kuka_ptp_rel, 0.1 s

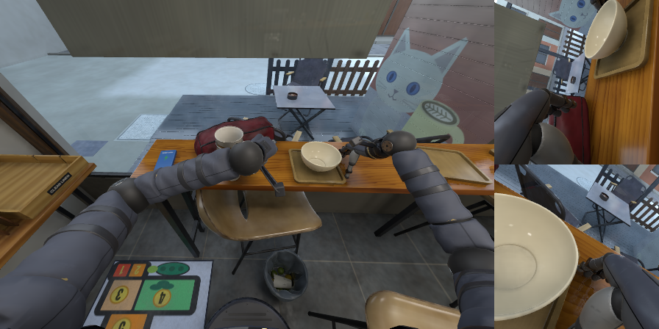R joints 34 50 -18 91 51 -73 19, 607 -388 1018, 1 14 -99, 100 -7 0, 96, tips 15 -12 123, 21 106 124, 4 106 126, -12 107 122, -28 105 102. L joints 64 15 -68 113 19 -88 25, 540 -41 1110, 49 21 -85, -67 71 -21, 96, tips 15 12 123, 21 -104 125, 4 -106 125, -13 -107 122, -28 -104 102. Torso joints 780. Base. Head 0 45. Camera 132 0 1494, 71 0 -71, 0 -100 0

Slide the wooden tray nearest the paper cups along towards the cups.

L: PTP_REL {A1 -0.47, A2 -2.07, A3 0.88, A4 -2.73, A5 -0.30, A6 -0.65, A7 2.30}
